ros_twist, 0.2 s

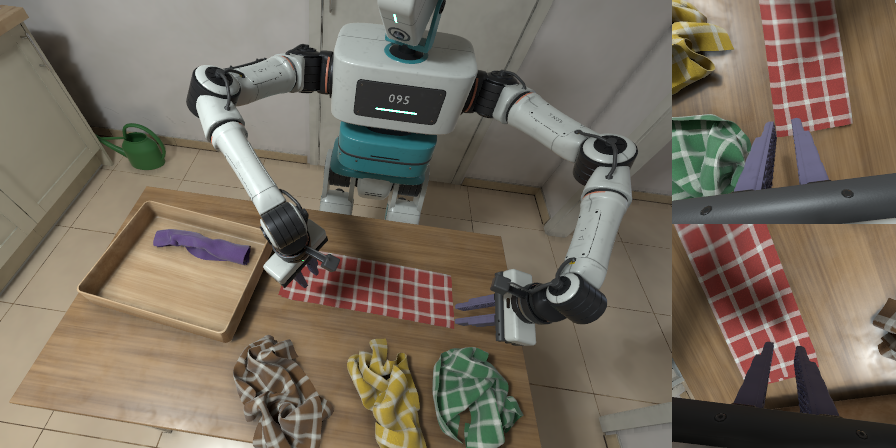R 507 -150 95, -18 11 -98, 83 -52 -21, 27. L 542 204 93, -21 -32 -92, -98 3 22, 21. Base. Camera 869 -77 800, -59 -3 -80, -14 99 6

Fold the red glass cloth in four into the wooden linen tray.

right_twist: {linear: {x: -0.031, y: 0.086, z: 0.007}, angular: {x: -0.14, y: -0.06, z: -0.58}}
right_gripper: {position: 0.031}
left_twist: {linear: {x: -0.006, y: 0.018, z: 0.043}, angular: {x: -0.16, y: -0.12, z: 0.04}}
left_gripper: {position: 0.021}
cmd_vel: {linear: {x: 0.000, y: 0.000}, angular: {z: 0.00}}
